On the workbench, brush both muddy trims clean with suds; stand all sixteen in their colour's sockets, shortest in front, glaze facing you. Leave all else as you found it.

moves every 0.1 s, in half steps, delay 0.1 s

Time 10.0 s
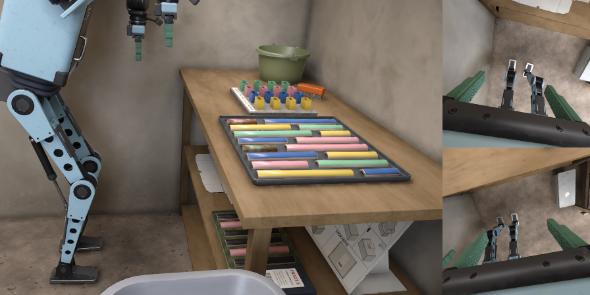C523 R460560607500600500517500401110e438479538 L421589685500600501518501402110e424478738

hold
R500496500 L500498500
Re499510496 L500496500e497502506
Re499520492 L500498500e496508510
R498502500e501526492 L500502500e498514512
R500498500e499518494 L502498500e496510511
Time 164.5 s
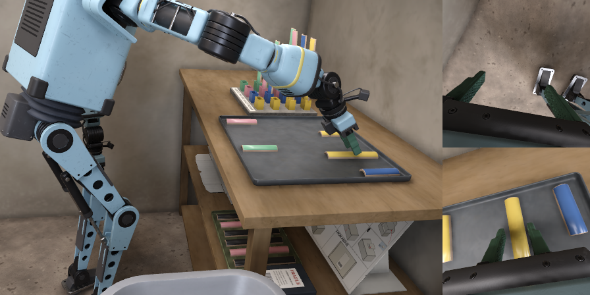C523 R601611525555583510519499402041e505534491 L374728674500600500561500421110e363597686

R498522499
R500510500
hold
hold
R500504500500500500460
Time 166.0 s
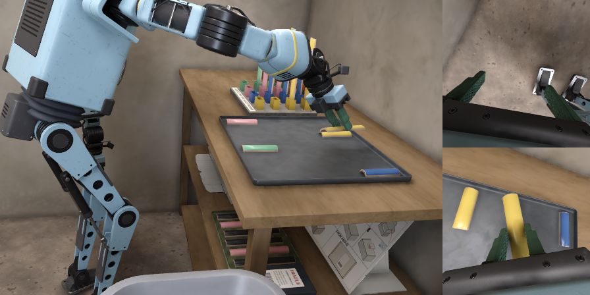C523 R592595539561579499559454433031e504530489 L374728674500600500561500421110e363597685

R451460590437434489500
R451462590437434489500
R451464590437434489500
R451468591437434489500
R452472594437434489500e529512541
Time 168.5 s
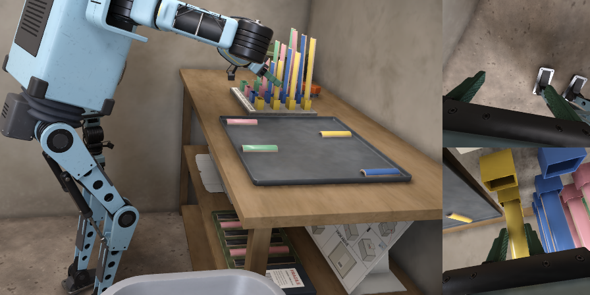C523 R555589611580557517479501598031e522541527 L374728674500600500561500421110e363597685

R500524500
hold
hold
R500504500500500500510
hold
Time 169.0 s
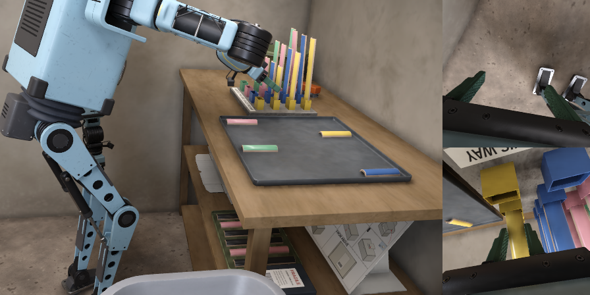C523 R555592611581557517479500598033e522543527 L374728674500600500561500421110e363597685

hold
hold
R485494495502500501500
R457486489504504501500
R447484467518520503500
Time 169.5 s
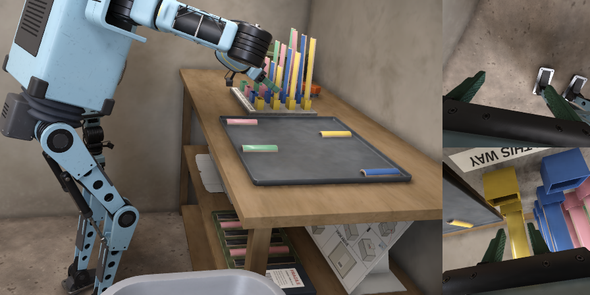C523 R551591610580557517480499598041e522543526 L374728674500600500561500421110e363597685

R462488434544546507500
R478496407562562511500
R490502396565566512500
R495506394565568512500e468482421
R497510394565568512500
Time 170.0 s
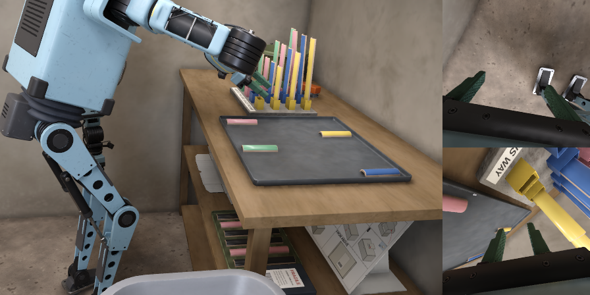C523 R545590586580560504534450579041e515543508 L374728674500600500561500421110e363597685

R498512397567568513500
R500514399567568513500
R500516399565568512500
R497516403565568512500
R496516405567568513500
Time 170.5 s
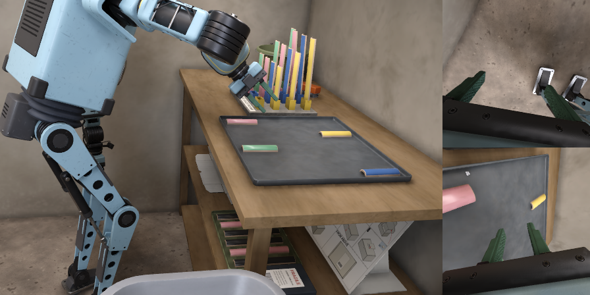C523 R544594558571570496570429502041e501530487 L374728674500600500561500421110e363597685

R494518404567568513500
R492522403567568513500
R489524407567568513500e426438456
R482528411567568513500e424452462
R473532418567568513500
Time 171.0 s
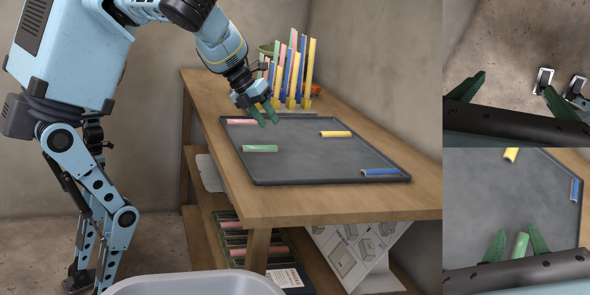C523 R542600532560580502551463422041e481512473 L374728674500600500561500421110e364597685

R464536441560560510500
R461532471546546508500
R469524492530530505500
R485512502
R496502501504502501500
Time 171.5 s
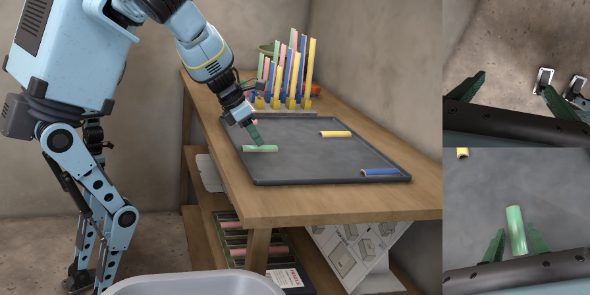C523 R534607524557582510519499402041e472511469 L374728674500600500561500421110e363597685

hold
hold
hold
R502514501497500501500
R501526503
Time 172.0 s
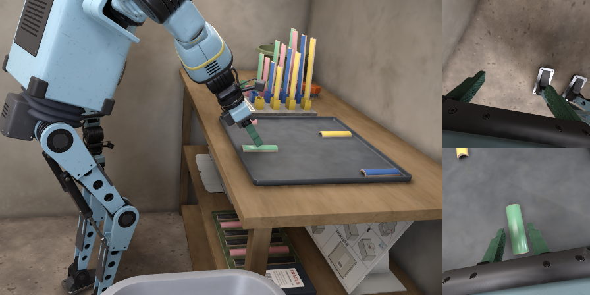C523 R534609524556582510519499402041e472511469 L374728674500600500561500421110e363597685

R501526503
R500520500
R500512500
hold
hold
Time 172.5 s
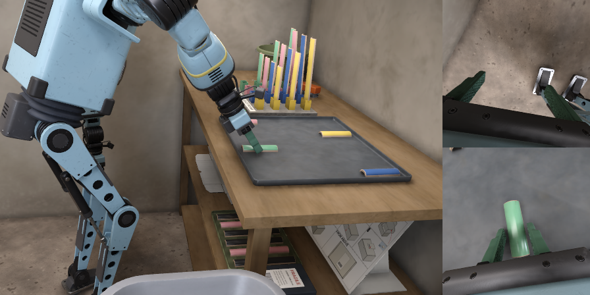C523 R534613524556582510519499402041e475513470 L374728674500600500561500421110e363597685

R500504500499500502460
hold
hold
hold
R504488501496498499500
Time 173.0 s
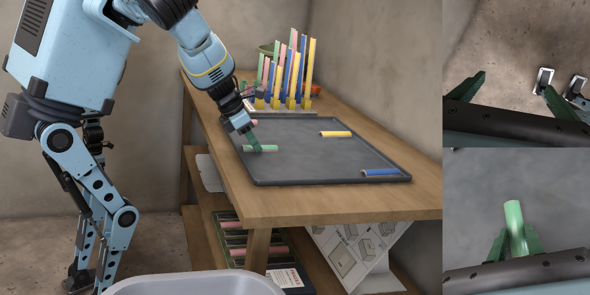C523 R534613524556582510519499402031e475513470 L374728674500600500561500421110e363597685

R510462509490492499500
R516442536478478497500
R522436572463462493500
R524444599452452492500
R518454610450450491500
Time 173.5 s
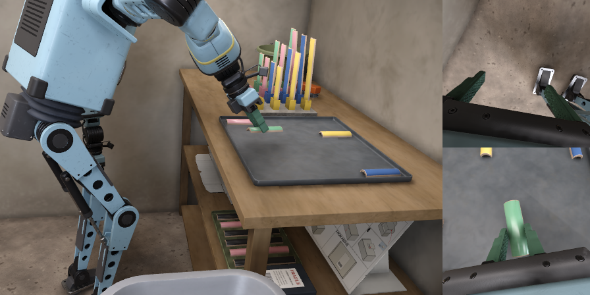C523 R538599538558581504543473414031e484514474 L374728674500600500561500421110e363597685

R511460612450448491500
R508464616449446490500
R505468619447446490500
R503472618447446490500e590574609
R502476620447446490500e581558624
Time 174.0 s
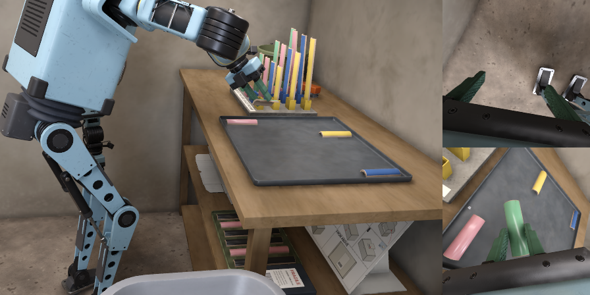C523 R540589571566575497570437467031e509535496 L374728674500600500561500421110e363597685

R500476621447446490500e570546631
R496480622446446492500e557534635
R495482624446444492500e545516633
R495484624447444490500e534500632
R493486623449444490500
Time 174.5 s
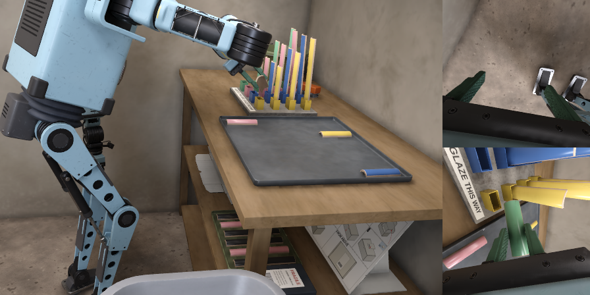C523 R539584605575566497562432539031e523542533 L374728674500600500561500421110e364597685

R489486624448444492500
R486488626448444492500
R486492626449444490500
R484494625449446490500e486466611
R480498624450446491500e479464607
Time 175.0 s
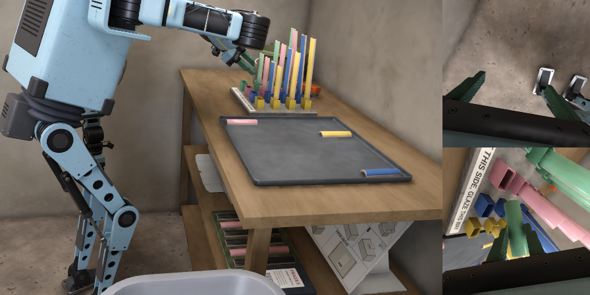C523 R536581639581559506521462590031e523536566 L374728674500600500561500421110e363597685

R477502623450446493500
R474510603454450494500
R473514573462458494500
R481516542476472497500
R491508516490486499500
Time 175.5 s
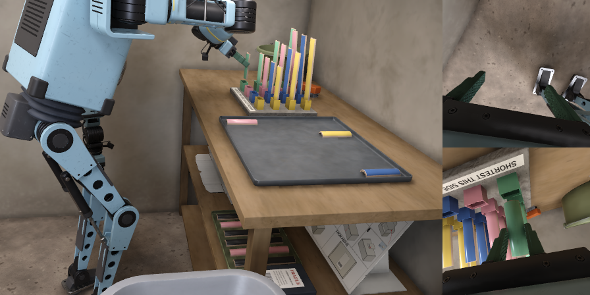C523 R529583663580557516480500598031e516531586 L374728674500600500561500421110e363597685

hold
hold
hold
hold
R503506499
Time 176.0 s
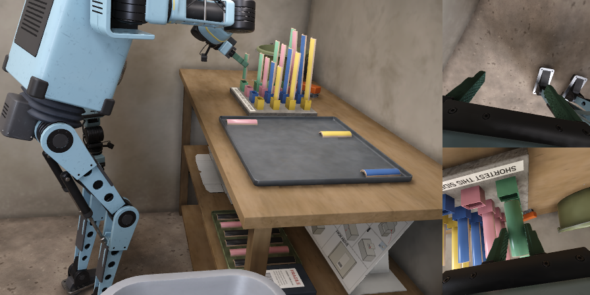C523 R529583663580558517478501598031e516531586 L374728674500600500561500421110e363597685

R505510497501502498500
R503514497
R500518500
R500528500
R500536500
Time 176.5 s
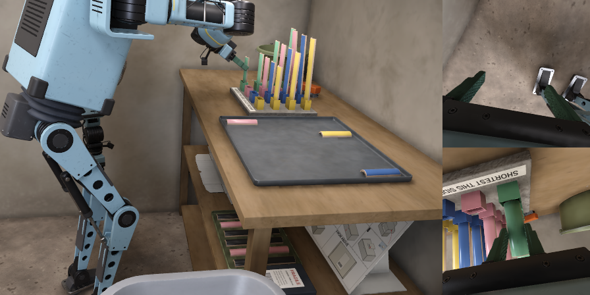C523 R529588663580557517479501598031e516534586 L374728674500600500561500421110e363597685

R500540500
R500536500
R501522498
R500506500
hold
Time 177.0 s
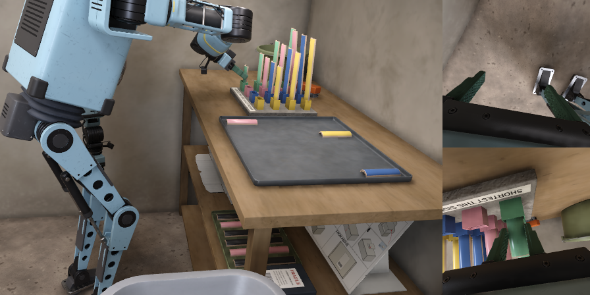C523 R529595663581557517479501598031e515538587 L374728674500600500561500421110e363597685

hold
R500504500500500500510
hold
hold
hold
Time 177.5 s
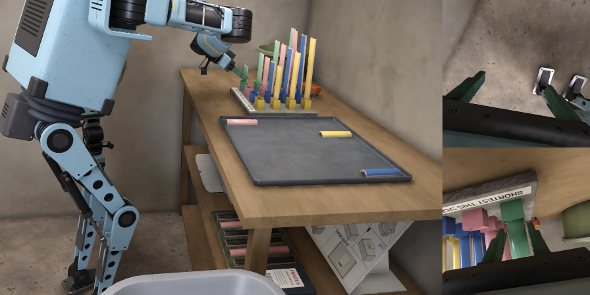C523 R529596663581557517479501598041e515538587 L374728674500600500561500421110e363598685

R485494495502502501500
R455486488504504501500
R442484470516522503500e497504503
R450486438537550507500
R467492417550566509500
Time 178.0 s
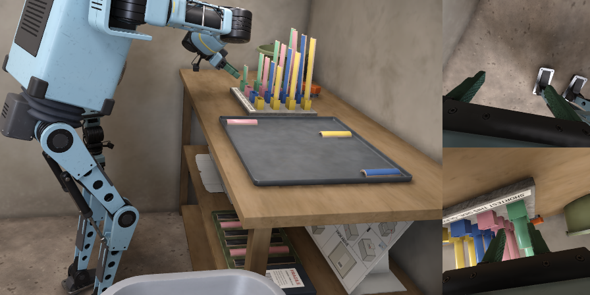C523 R519592656581557510498485599041e515540586 L374728674500600500561500421110e363597685

R486498412550568509500e511526464
R494500412548566509500e518488468
R497502409550570509500e526462464
R499506403553574510500e527466452
R503506403556576509500e528472436
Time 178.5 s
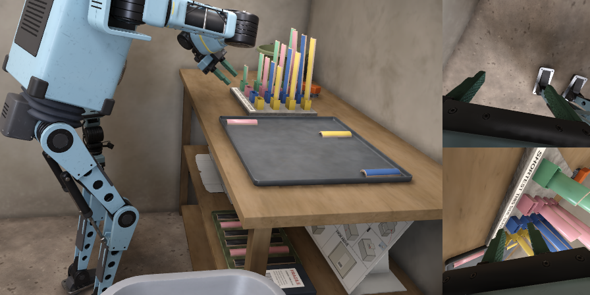C523 R517593631574566489557446562041e520538575 L374728674500600500561500421110e363597685

R506508401555578511500e529462427
R505510403557578511500e527446418
R504512405557578511500e523442407
R506514406557578511500e515468385
R506518408557578511500e503504363
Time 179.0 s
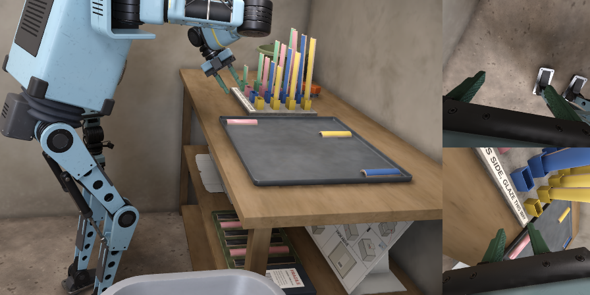C523 R518596605555582482579443477041e526527550 L374728674500600500561500421110e363598686

R508520408557578511500e489518348
R511522411557576511500e470520340
R512528414555576511500e452522338
R514530423554574508500e440510356
R511534445546560508500
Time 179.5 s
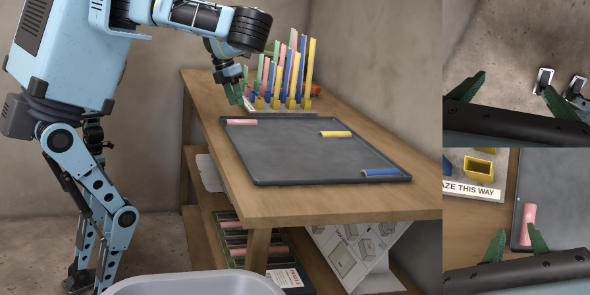C523 R521603581536593498539483409041e517532508 L374728674500600500561500421110e364597685

R507534471534544506500
R505520489518524503500
hold
R500500500
hold
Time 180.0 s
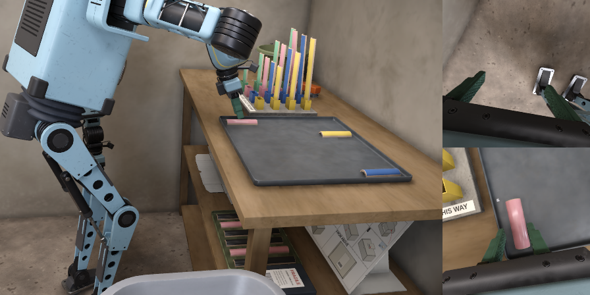C523 R522607577533594506519500402041e512532499 L374728674500600500561500421110e364597685

hold
hold
R503504497
R504508495
R503516497
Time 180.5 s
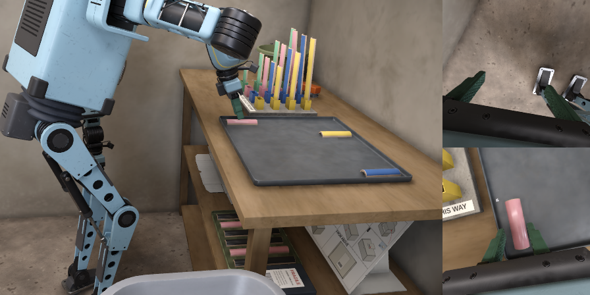C523 R523608576533594506519499402041e511532499 L374728674500600500561500421110e364597685

R503524499
R500524500498500499500
R500520500
R501512498
hold
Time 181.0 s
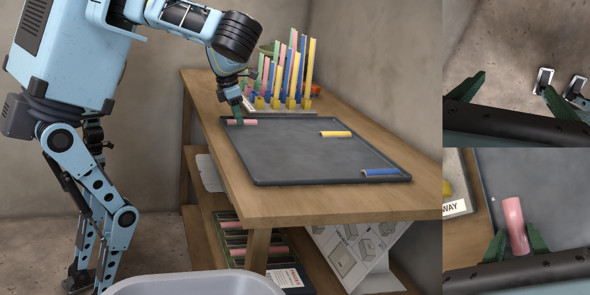C523 R523613576534594506519499402041e512534500 L374728674500600500561500421110e364597685

hold
R501506498500500500460
hold
hold
hold
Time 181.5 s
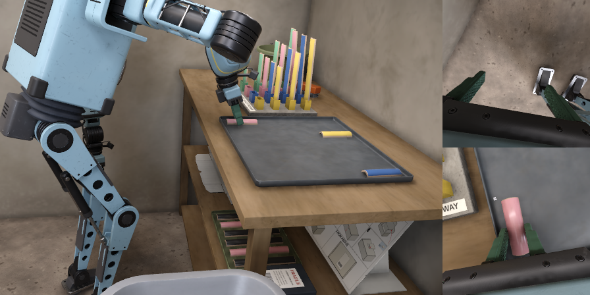C523 R523613577534594507520500402031e512534500 L374728674500600500561500421110e364597685

R501490498494496500500
R502464501484488499500
R505444516470470495500
R510438535452450492500e547486584
R514442548438438489500
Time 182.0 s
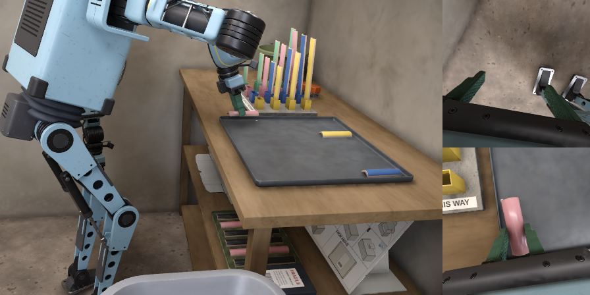C523 R524603580538592493540477411031e518532509 L374728673500600500561500421110e363597685

R518448558435434488500
R516456564435434488500
R515460567437434487500e525456642
R514464569437434489500e511424646
R516464570435434488500e498432634
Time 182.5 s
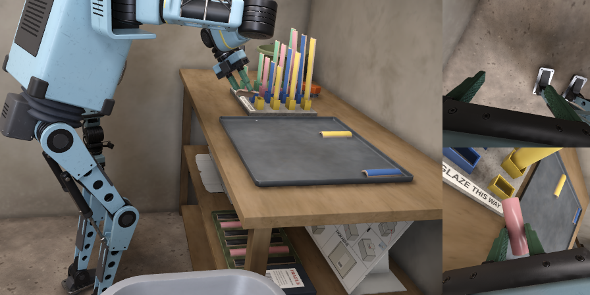C523 R529591597561574471571433479031e526522547 L374728674500600500561500421110e364597685

R516470570437434489500e484456619
R515472574437434489500
R516472578437434489500
R513480579437432489500
R512480581437432489500e467464573
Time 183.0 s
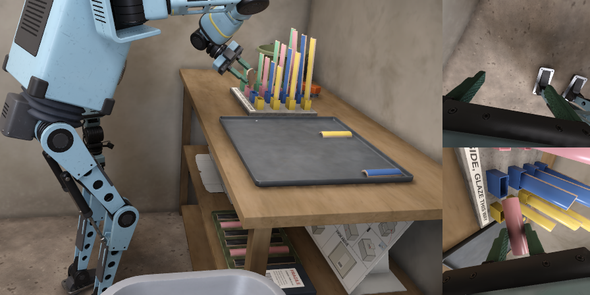C523 R533583618586548480549439563031e520512575 L374728674500600500561500421110e364597685

R510484583437434489500e468470561
R507490586437434489500
R504496587438434489500
R502506576444442491500e483498528
R497514556456454493500e503522503
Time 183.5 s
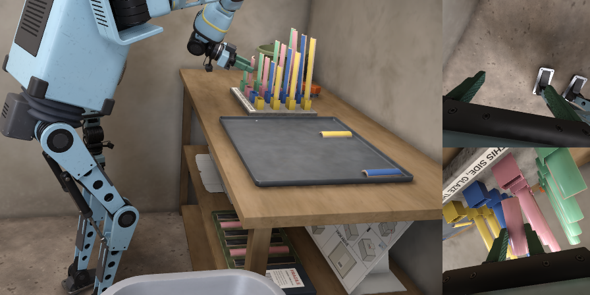C523 R534581641593534512492488599031e512506589 L374728674500600500561500421110e363597685

R497518530472470496500e508522496
R500508513488486498500e503510499
R499502502e504504495
R498500499500500500500e500500500
Re499500502
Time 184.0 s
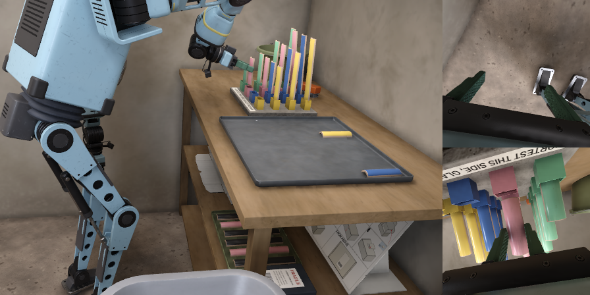C523 R534583645592534520478501598031e513509589 L374728674500600500561500421110e363597685

hold
hold
R503502499e504508495
R503508497e506518494
R503512497501500498500e509524492
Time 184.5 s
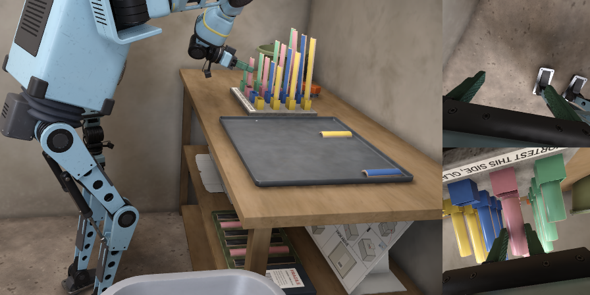C523 R534584645592534520479501598031e514510588 L374728674500600500561500421110e364597685

R501518498e508528496
R500526500e504530501
R500536500e505540497
R503542499e506550494
R503538499e503542497
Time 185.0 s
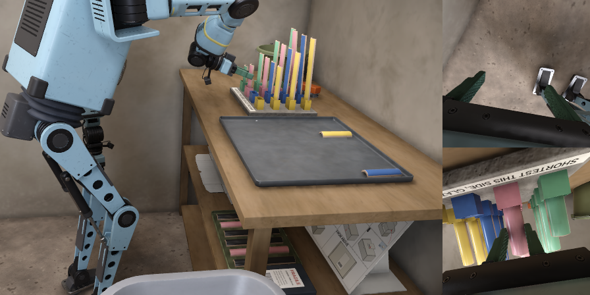C523 R534592645592534520478501598031e516520587 L374728674500600500561500421110e364597685

R503524499
hold
hold
R502502501500500500510
hold
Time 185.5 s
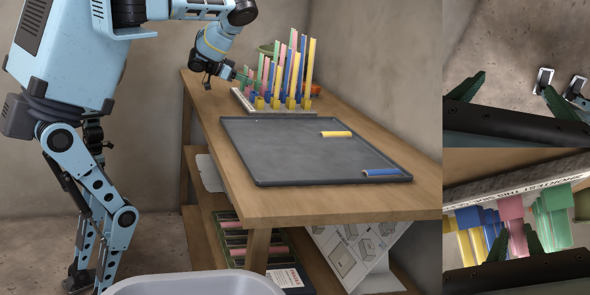C523 R534595645592533520479501598036e516523587 L374728674500600500561500421110e364597685

hold
hold
R485494495502502501500
R455486488504504501500
R457484462518514503500
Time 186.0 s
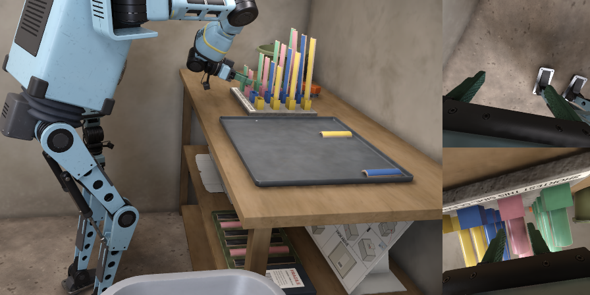C523 R530594643592534519480499598041e516523587 L374728674500600500561500421110e364597685

R492488418541532509500
R529494387555544511500
R549498381555544511500e541514389
R559500384553542510500e533506380
R560502387553542510500e523506371
